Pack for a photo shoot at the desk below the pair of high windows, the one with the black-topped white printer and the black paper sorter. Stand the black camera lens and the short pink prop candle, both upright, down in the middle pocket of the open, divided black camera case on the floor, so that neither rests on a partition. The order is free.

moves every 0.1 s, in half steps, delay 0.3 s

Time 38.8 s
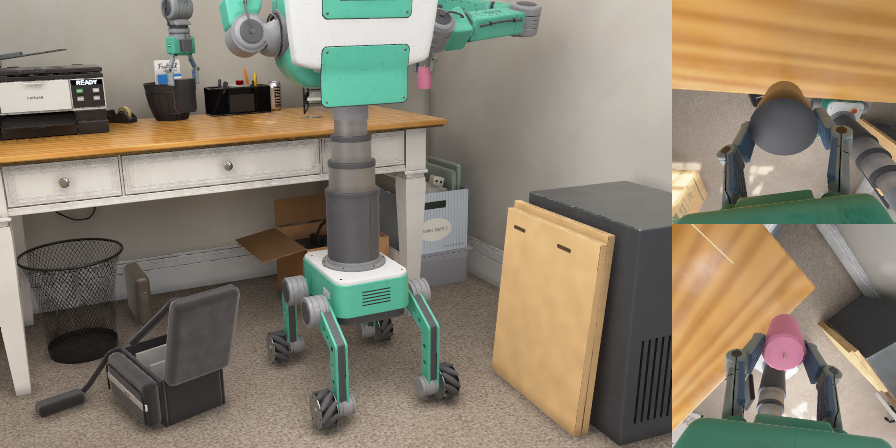C515 R577527851500600500580500440047e653487815 L382527775500600500579500562069e420407736

hold
B498501501
B493502505
B485504510
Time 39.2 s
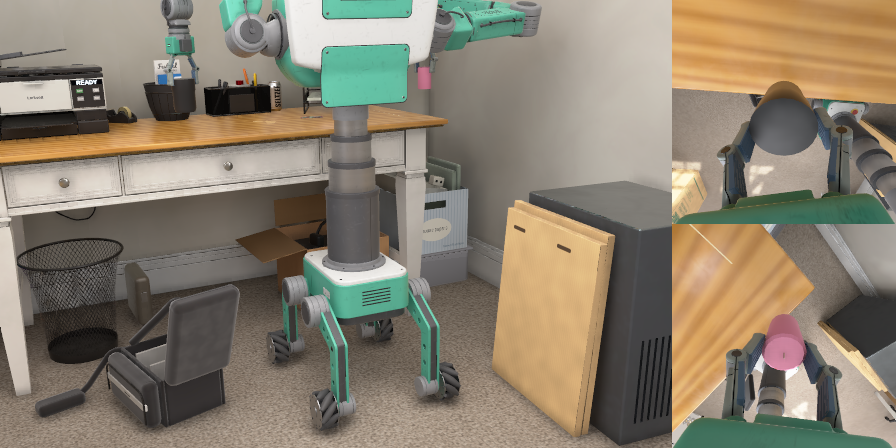C515 R577527851500600500580500440047e653487816 L382527775500600500578500562069e420407737

L499496494 B477506515
B469509521
B462511526
B455513530
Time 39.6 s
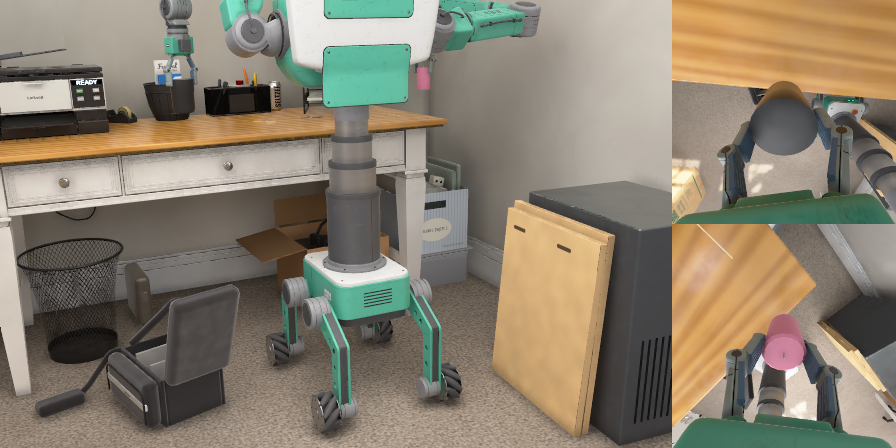C515 R576527849500600500581500441047e652487815 L382527769500600500577500563069e420407733

B449514534
B443515539
L501496496500500500500 B439515542
B435516544
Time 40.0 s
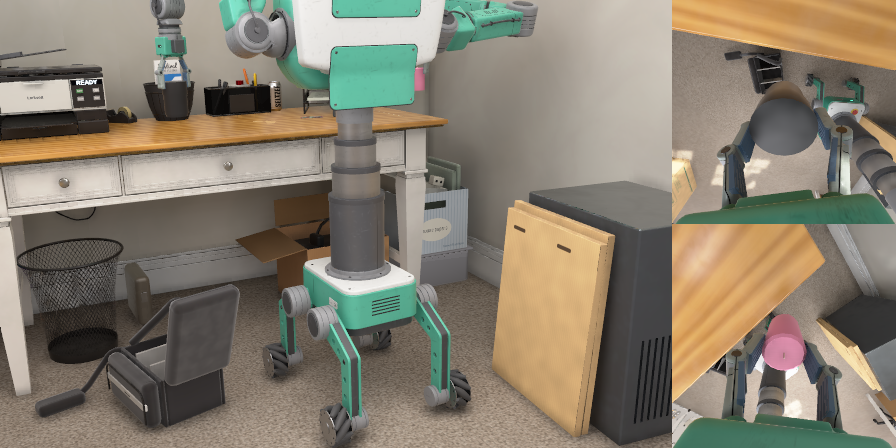C515 R569527836500600500585500448047e648486809 L382527741500600500572500569069e422407710

B432517546
B429518548
B428519548
B429519548
